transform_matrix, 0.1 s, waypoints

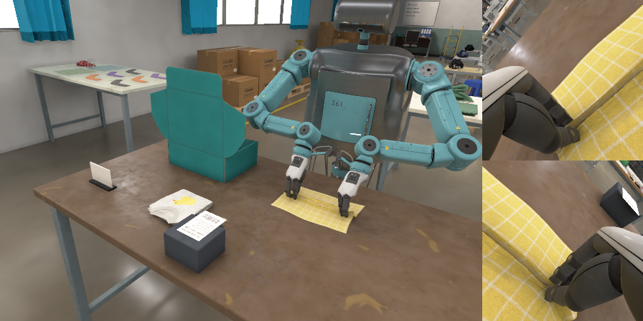R 479 -41 816, 0 0 -100, 100 -1 0, 0, tips 16 36 125, 21 50 126, 4 50 125. L 484 136 816, 2 4 -100, -100 2 -2, 0, tips 15 -35 125, 17 -49 125, 4 -47 126. Base. Camera 1413 339 1395, -76 -50 -42, -56 83 3
right matrix: 0.011 1.000 0.000 0.479 1.000 -0.011 0.003 -0.041 0.003 0.000 -1.000 0.816; gripper: 0.000; thumb: 0.016 0.036 0.125; index: 0.021 0.050 0.126; middle: 0.004 0.050 0.125
left matrix: -0.018 -1.000 0.016 0.484 -0.999 0.018 0.039 0.136 -0.039 -0.016 -0.999 0.816; gripper: 0.000; thumb: 0.015 -0.035 0.125; index: 0.017 -0.049 0.125; middle: 0.004 -0.047 0.126
base: 0.000 0.000 0.000

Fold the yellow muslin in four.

right matrix: 0.012 1.000 0.012 0.479 1.000 -0.012 -0.003 -0.042 -0.003 0.012 -1.000 0.827; thumb: 0.017 0.057 0.117; index: 0.020 0.037 0.119; middle: 0.005 0.045 0.122
left matrix: -0.016 -1.000 0.014 0.483 -0.999 0.017 0.043 0.137 -0.043 -0.013 -0.999 0.827; thumb: 0.017 -0.055 0.118; index: 0.019 -0.037 0.120; middle: 0.005 -0.040 0.122
